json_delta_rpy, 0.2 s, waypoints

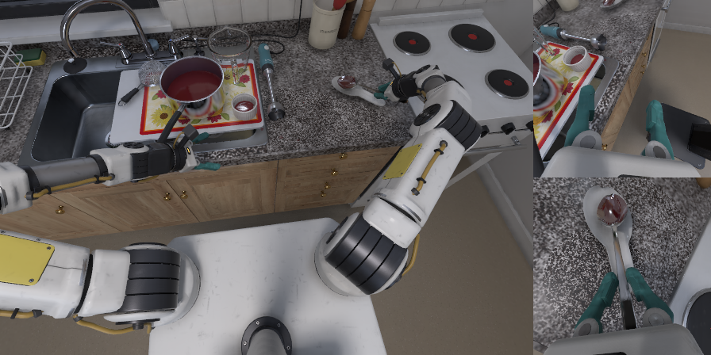R 610 -489 72, 59 17 -79, 68 -63 37, 12. L 380 92 167, 42 -68 -60, -90 -24 -35, 72. Camera 5 -9 733, 44 -6 -89, -13 -99 0

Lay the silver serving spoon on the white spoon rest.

{"right": {"position": {"x": 5.1, "y": -13.1, "z": -36.1}, "rotation": {"roll": 0.4, "pitch": -0.3, "yaw": -0.1}, "grip": 0.00}, "left": {"position": {"x": 0.5, "y": -0.9, "z": -0.2}}}
